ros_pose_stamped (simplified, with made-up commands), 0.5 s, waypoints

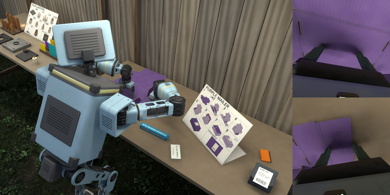R 529 -206 17, -1 5 -100, 4 -100 -5, 71. L 536 65 15, 1 0 -100, -2 -100 0, 103. Base. Camera -785 -965 1324, 66 42 -62, 57 -82 4
right_pose: {position: {x: 0.5292, y: -0.2055, z: 0.0170}, orientation: {x: -0.999, y: -0.019, z: 0.003, w: 0.026}}
right_gripper: {position: 0.0707}
left_pose: {position: {x: 0.5363, y: 0.0650, z: 0.0148}, orientation: {x: 1.000, y: -0.012, z: 0.007, w: 0.000}}
left_gripper: {position: 0.1031}
base: {forward: 0.0000, left: 0.0000, turn_left: 0.000}

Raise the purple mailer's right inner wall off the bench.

right_pose: {position: {x: 0.5298, y: -0.2025, z: 0.0215}, orientation: {x: -0.997, y: -0.006, z: -0.074, w: 0.035}}
right_gripper: {position: 0.0701}
left_pose: {position: {x: 0.5349, y: 0.0673, z: 0.0008}, orientation: {x: 1.000, y: -0.023, z: 0.002, w: -0.002}}
left_gripper: {position: 0.1040}
base: {forward: 0.0007, left: -0.0006, turn_left: 0.000}
